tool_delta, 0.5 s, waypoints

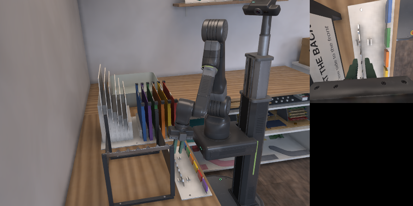R 76 688 1014, -16 99 -3, 97 17 16, 18. Base. Camera 766, -2 40 92, 100 5 0

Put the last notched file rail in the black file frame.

R467499550497500500500 B500500500
